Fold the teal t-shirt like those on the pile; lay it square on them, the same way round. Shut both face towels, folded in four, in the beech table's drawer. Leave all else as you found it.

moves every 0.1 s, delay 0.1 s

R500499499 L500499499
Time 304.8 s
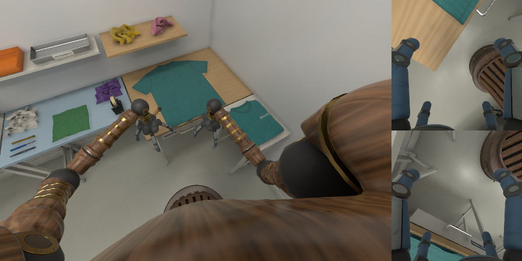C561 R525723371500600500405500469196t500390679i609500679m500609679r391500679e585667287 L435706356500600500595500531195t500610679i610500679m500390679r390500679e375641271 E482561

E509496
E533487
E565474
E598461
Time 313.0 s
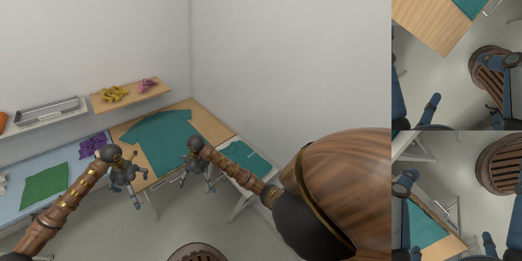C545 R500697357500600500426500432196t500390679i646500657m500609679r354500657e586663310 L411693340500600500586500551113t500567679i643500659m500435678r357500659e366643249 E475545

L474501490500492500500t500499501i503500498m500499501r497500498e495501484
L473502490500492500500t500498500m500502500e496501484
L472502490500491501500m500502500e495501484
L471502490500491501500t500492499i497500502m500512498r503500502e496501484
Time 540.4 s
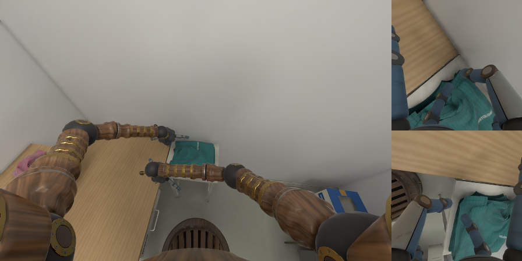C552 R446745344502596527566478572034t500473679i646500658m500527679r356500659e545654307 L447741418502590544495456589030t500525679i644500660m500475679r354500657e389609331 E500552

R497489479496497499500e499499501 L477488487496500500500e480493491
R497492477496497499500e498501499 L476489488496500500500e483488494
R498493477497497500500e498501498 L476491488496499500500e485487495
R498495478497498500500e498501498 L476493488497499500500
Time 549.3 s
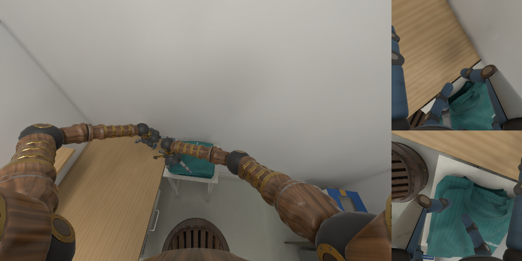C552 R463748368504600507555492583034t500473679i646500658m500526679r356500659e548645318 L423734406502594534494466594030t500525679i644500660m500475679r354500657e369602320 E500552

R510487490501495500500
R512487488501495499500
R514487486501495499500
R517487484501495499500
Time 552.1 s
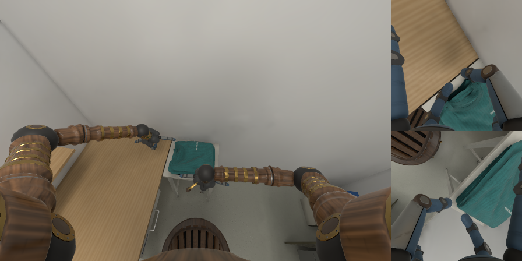C552 R515728329502597523518477596036t500472679i646500658m500527679r356500659e614645299 L424729403501593538494463593032t500526679i644500660m500474679r354500657e366601317 E500552

R523480522509497499500e521479508 L512473480506500501500
R524479524509497499500t500498500m500502500 L513472479507500501500t500502500m500498500
R525478525510497499500 L514470478507500501500
R526477526511496499500t500498500m500502500 L514468476507500501500t500502500m500497500
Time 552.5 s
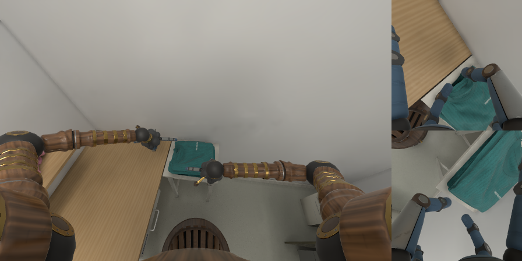C552 R524719341502593536513464593039t500470679i646500658m500529679r356500659e623636302 L429716395500588547495453588036t500528679i644500660m500472679r354500657e358600310 E500552

R526477526511496499500 L514467476508500501500t500502500
R526476527510496499500t500498500m500502500e522473502 L514468476508500501500t500502500m500498500e490503484
R526476526510496498500e522473501 L514468476507501501500t500502500m500498500e492504485
R526477526511496498500t500498500m500502500e521475498 L514469476507501501500t500502500m500498500e493503488
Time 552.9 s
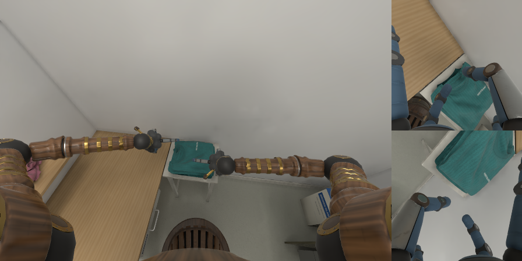C552 R536708354501587550506450586043t500468679i646500658m500531679r356500659e634625302 L435702385499582557496443582041t500530679i644500660m500470679r354500657e352600303 E500552

R525479526511497499500m500502500e520477496 L513470477507500501500t500502500m500497500
R524479524510497499500t500498500m500502500 L513471478507500501500t500502500
R523480522509497499500 L512473479507500501500t500502500m500498500
R521481521509497499500m500502500 L512475481506500501500t500502500m500498500
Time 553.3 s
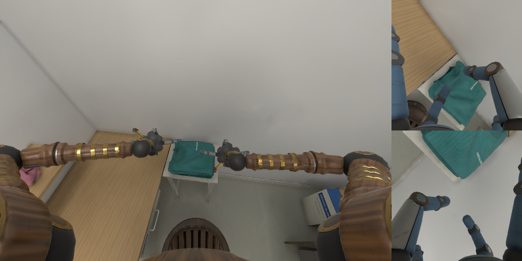C552 R546699365500578562501438578047t500466679i646500658m500533679r356500659e643615300 L440688376498576565497435576046t500533679i644500660m500467679r354500657e349600297 E500552

R519483519508497499500t500499500 L510477483505500501500
R516486516507497499500e510485496 L508481485505500501500
R510491510 L505489491
hold
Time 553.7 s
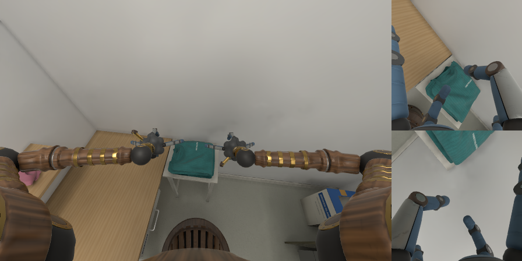C552 R554692374498571570497430571050t500465679i646500658m500535679r356500659e649607297 L444679370497571571498429571049t500534679i644500660m500466679r354500657e348601296 E500552

L500500499
hold
hold
hold
R500499498
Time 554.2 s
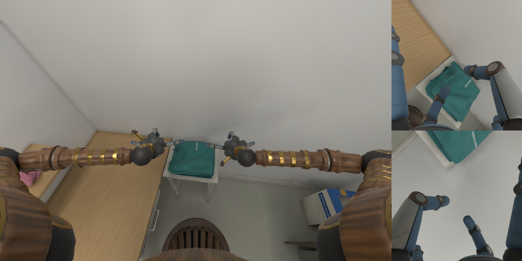C552 R554692374498571571497429571050t500465679i646500658m500535679r356500659e649606297 L444679370497571571498429570049t500534679i644500660m500466679r354500657e349602296 E500552

R499499498 L500500498
hold
hold
hold
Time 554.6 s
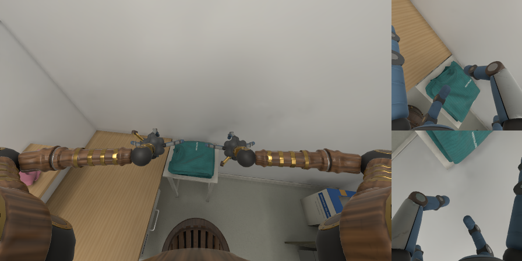C552 R554692374498571571497429571050t500465679i646500658m500535679r356500659e649607297 L444679370497571571498429570049t500534679i644500660m500466679r354500657e348602296 E500552

B500500502
B500499506
B500498514
B500496522
B499495529
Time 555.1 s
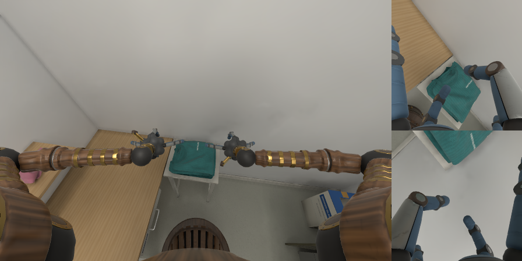C552 R553692374498571571497429571050t500465679i646500658m500535679r356500659e649607297 L444679370497571571498429571049t500534679i644500660m500466679r354500657e348602296 E500552

B499495535
B500494542
B500492548
B499491554
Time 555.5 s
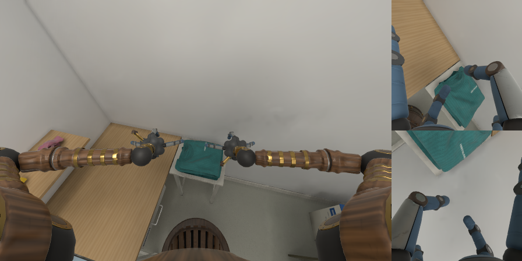C552 R553691374498571571497429571050t500465679i646500658m500535679r356500659e649607297 L444679370497571571498429570049t500534679i644500660m500466679r354500657e348602296 E500552

B499491560
B500490565
B500489569
B500489573
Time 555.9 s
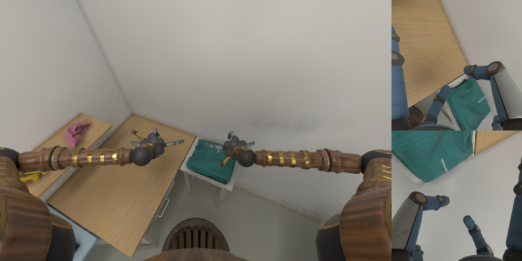C552 R553692374498571571497429571050t500465679i646500658m500535679r356500659e649607297 L444679370497571571498429571049t500534679i644500660m500466679r354500657e348602296 E500552

B500489576
B499488579
B499487581
B500487582
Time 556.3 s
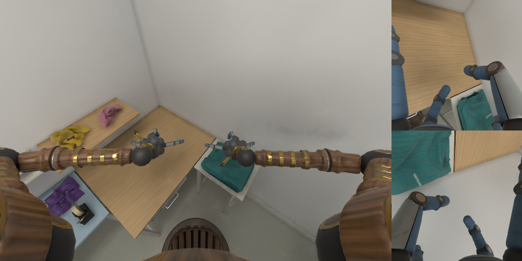C552 R554692374498571570497430571050t500465679i646500658m500535679r356500659e649606296 L444679370497571571498429571049t500534679i644500660m500466679r354500657e348602296 E500552

B500488582
B499488583
R500500499 B499487582
B500487581
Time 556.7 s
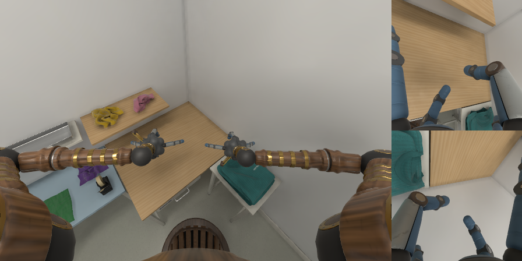C552 R553692374498571570497429571050t500465679i646500658m500535679r356500659e649606297 L444679370497571571498429571049t500534679i644500660m500466679r354500657e348602296 E500552

B500488578
B500489576
B500489572
B499489569
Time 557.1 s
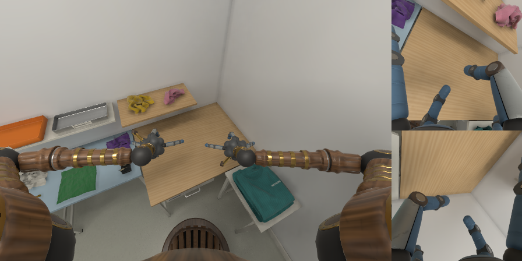C552 R554692374498571570497429571050t500465679i646500658m500535679r356500659e649607297 L444679370497571571498429571049t500534679i644500660m500466679r354500657e348602296 E500552

B499490564
B500491559
B500492554
B499493548
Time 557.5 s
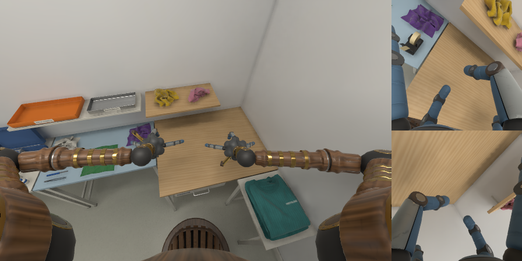C552 R554692374498571571497429571050t500465679i646500658m500535679r356500659e649607297 L444679370497570571498429570049t500534679i644500660m500466679r354500657e348602296 E500552

B499493541
B500494535
B500496528
B500497521
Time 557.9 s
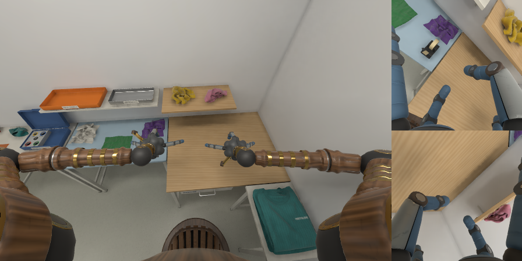C552 R554692374498571571497429571050t500465679i646500658m500535679r356500659e649607297 L444679370497571571498429570049t500534679i644500660m500466679r354500657e349602296 E500552

B500498513
B500499506
hold
hold
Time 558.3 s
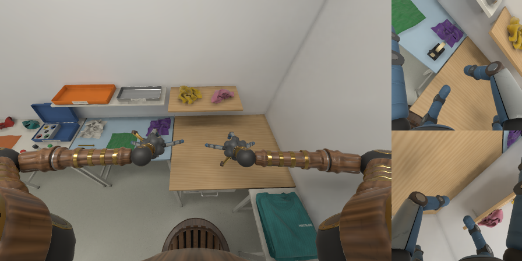C552 R554692374498571571497429571050t500465679i646500658m500535679r356500659e649607297 L444679370497571571498429570049t500534679i644500660m500466679r354500657e348602296 E500552

hold
L500501499
R500499499e500502502 L500504499e501504501
Re501503503 L500507499e500508501
Re501504503 L500509498e500510501
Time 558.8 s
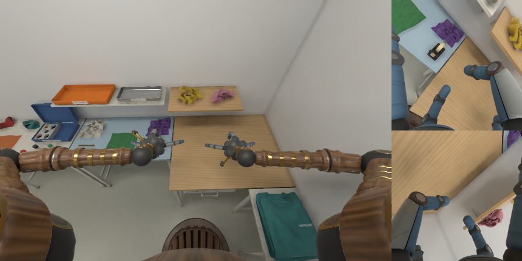C552 R554691374498571571497429571050t500465679i646500658m500535679r356500659e649606297 L444679370497571571498429570049t500534679i644500660m500466679r354500657e349602296 E500552

R500498499e501505503 L500510499e500511501
Re502506503 L500512499e500513501
Re502507504 L500515499e500516501
Re502507504 L500516499e500517501
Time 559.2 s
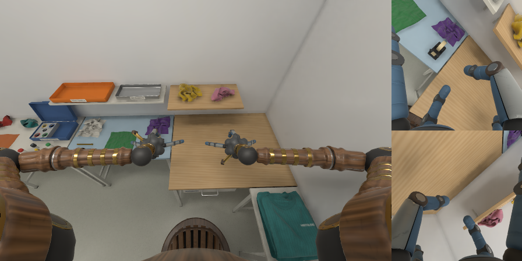C552 R554686374498571570497429571050t500465679i646500658m500535679r356500659e650603297 L444679370497571571498429571049t500534679i644500660m500466679r354500657e349602296 E500552

Re502508504 L500518499e501518501
Re502508504 L500519498e501519501
Re502508504 L500520498e501520501
Re502508504 L500520499e501520501
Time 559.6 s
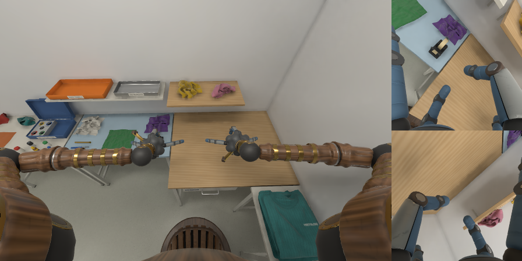C552 R554678374498571570497429571050t500465679i646500658m500535679r356500659e652598298 L444679370497571571498429570049t500534679i644500660m500466679r354500657e349602296 E500552

Re502509504 L500521499e501520501
Re502509504 L500521499e501521501
Re501508504 L500520499e501521501
Re501508504 L500519499e501520501
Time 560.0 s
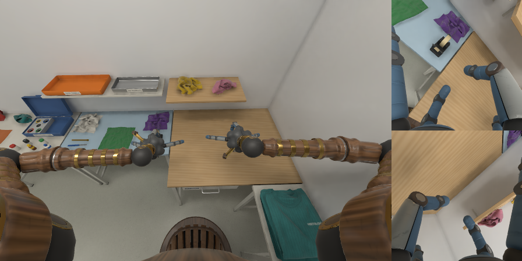C552 R554668374498571571497429571050t500465679i646500658m500535679r356500659e653593299 L444680370497571571498429570049t500534679i644500660m500466679r354500657e349602296 E500552

Re501508504 L500519498e500519501
Re501508504 L500518498e500519502
Re501507504 L500515499e500518502
Re500506504 L500514499e500516501
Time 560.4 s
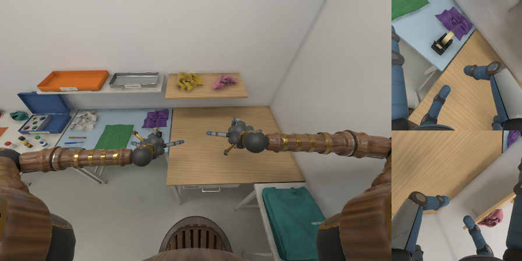C552 R554660374498571570497430571050t500465679i646500658m500535679r356500659e654587300 L444680370497571571498429570049t500534679i644500660m500466679r354500657e349602296 E500552

R500500499e500505503 L500512499e501513501
Re500504502 L500510499e501510501
Re500504502 L500508499e501508501
L500506499e501506502
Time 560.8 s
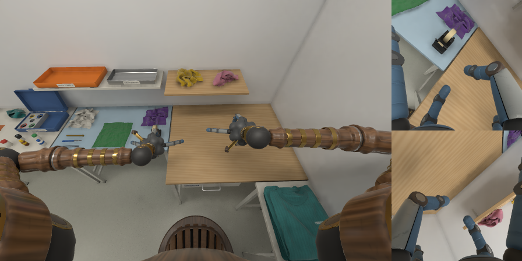C552 R554653374498571571497429571050t500465679i646500658m500535679r356500659e655583301 L444679370497571571498429570049t500534679i644500660m500466679r354500657e348602296 E500552

Le501504501
hold
hold
hold
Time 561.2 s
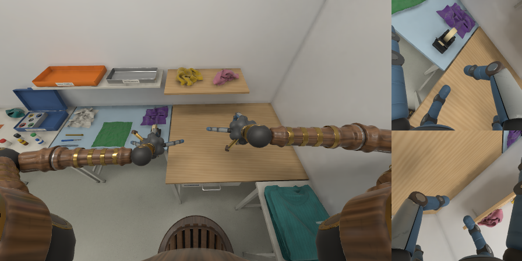C552 R554652374498571571497429571050t500465679i646500658m500535679r356500659e655582301 L444679370497571571498429571049t500534679i644500660m500466679r354500657e348602296 E500552

R499491507500496500500m500499500
R499481516501492500500m499500500r498500498
R499476521501491500500t500503499i498500501m500495499r499500499e506467499
R498475523501490500500t500502500i500500499m500498500r498500498
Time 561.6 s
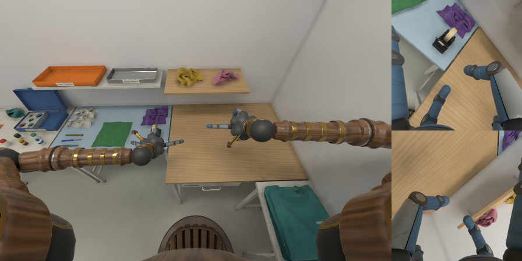C552 R553646379492570571491429570050t500465679i646500658m500534679r356500659e656577301 L444679370497571571498429570049t500534679i644500660m500466679r354500657e348602296 E500552

R497474525501489500500t500503499i499500501m500495499r498500498
R497474526502488500500t500501501i502500499m500500501
R496475527502487500500t500502499i500500501m500497499e498466501
R494476529501487500500t500501501i500500499m500501501r497500497e495464505
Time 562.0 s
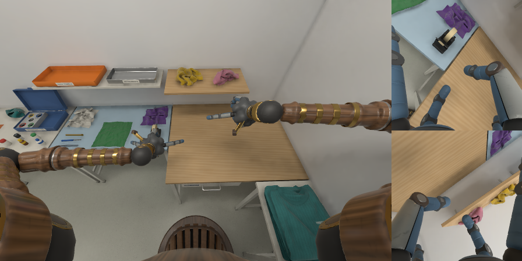C552 R551635390481569570479428566044t500468679i646500657m500531678r357500660e657563300 L444679370497571571498429570049t500534679i644500660m500466679r354500657e348602296 E500552

R493477531501486500500i499500500r496500496e492465507
R492480532502486500500t500501501i501500499m500500501r497500497e490465509
R491483533502485500500t500503499i500500501m500495499
R490487534502485500500t500501500i501500500m500499500
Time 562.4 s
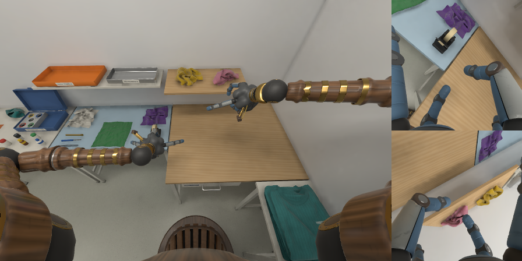C552 R547626405467568565466427559042t500469679i646500657m500531679r358500661e654546303 L444679370497571571498429570049t500534679i644500660m500466679r354500657e348602296 E500552

R490492535501485501500m500499500r495500496
R490497533501486501500e463454526
R492498525501490500500e464461523
R494499514501494500500r499500499e471472517
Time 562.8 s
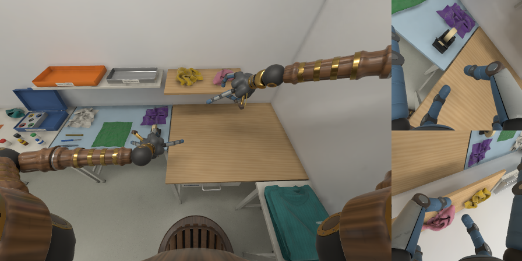C552 R542623419453567558455426549040t500470679i646500658m500529679r355500658e642529311 L444679370497571571498429571049t500534679i644500660m500466679r354500657e348602296 E500552

R496501507500496500500e468471516
R498499508500497500500e467472515
R498499511501498500500e492505510
R496499510501497500500e520541504
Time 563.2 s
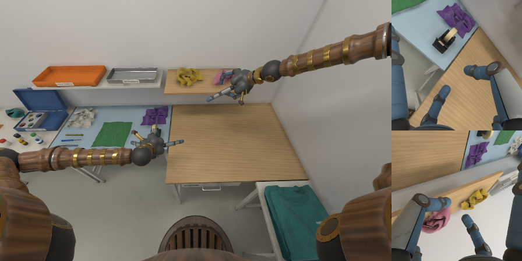C552 R541623425450566555452425546040t500470679i646500658m500529679r354500657e630516318 L444679370497571571498429570049t500534679i644500660m500466679r354500657e349602296 E500552

R497501507500497500500e526550502
R498500509500496501500e517544504
R493500515500494501500
R487500521500492501500
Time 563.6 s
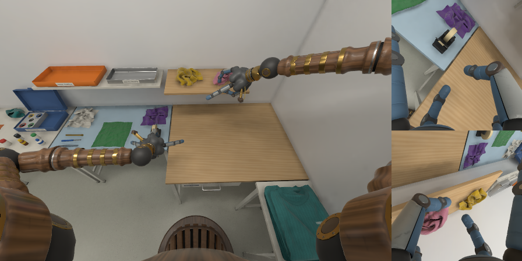C552 R539623430446566552450425543040t500470679i646500658m500529679r354500657e637532318 L444679370497571571498429570049t500534679i644500660m500466679r354500657e348602296 E500552

R485501526500490501500
R483501531501489501500e483557525
R481502533501488501500e473550528 L500500499
R479502532501488502500e464543531
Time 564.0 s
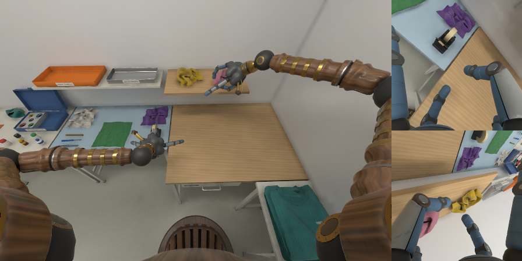C552 R532624442437566542444425535040t500470679i646500658m500529679r354500657e636557325 L444679370497571571498429571049t500534679i644500660m500466679r354500657e348602295 E500552

R478503529501489502500
R478503525501492501500
R478506522500495500500
R479508520500496500500
